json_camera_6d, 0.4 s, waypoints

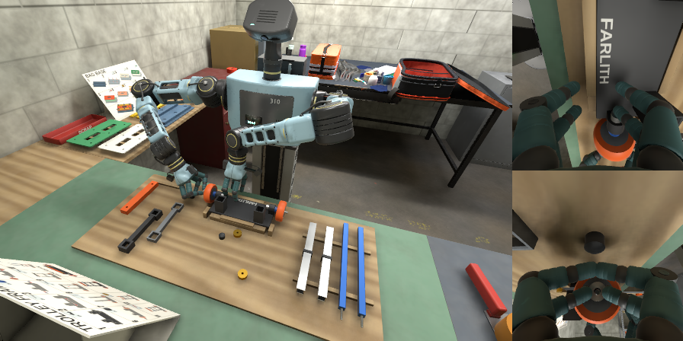R -206 93 928, 53 78 33, 32 -55 77, 0, tips 19 -6 104, 19 4 103, -19 13 110, -19 -14 109. L -81 79 904, -12 84 54, -31 48 -82, 44, tips 19 30 131, 19 -30 131, -19 -30 131, -19 30 131. Base. Camera 652, 3 -81 -58
{"right": {"position": [-0.206, 0.093, 0.928], "rotation": [-0.788, 0.302, 0.537, 0.318, -0.547, 0.775], "gripper": 0.000, "thumb": [0.019, -0.006, 0.104], "index": [0.019, 0.004, 0.103], "middle": [-0.019, 0.013, 0.110], "ring": [-0.019, -0.014, 0.109]}, "left": {"position": [-0.081, 0.079, 0.904], "rotation": [0.942, 0.266, -0.205, -0.314, 0.480, -0.820], "gripper": 0.044, "thumb": [0.019, 0.030, 0.131], "index": [0.019, -0.030, 0.131], "middle": [-0.019, -0.030, 0.131], "ring": [-0.019, 0.030, 0.131]}, "base": [0.000, 0.000, 0.000]}

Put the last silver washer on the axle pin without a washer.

{"right": {"position": [-0.200, 0.095, 0.926], "rotation": [-0.769, 0.335, 0.544, 0.308, -0.552, 0.775], "gripper": 0.007, "thumb": [0.019, -0.012, 0.108], "index": [0.019, 0.012, 0.107], "middle": [-0.019, 0.010, 0.108], "ring": [-0.019, -0.011, 0.107]}, "left": {"position": [-0.081, 0.079, 0.904], "rotation": [0.941, 0.268, -0.205, -0.316, 0.485, -0.815], "gripper": 0.044, "thumb": [0.019, 0.030, 0.131], "index": [0.019, -0.030, 0.132], "middle": [-0.019, -0.030, 0.132], "ring": [-0.019, 0.030, 0.131]}, "base": [0.000, 0.000, 0.000]}
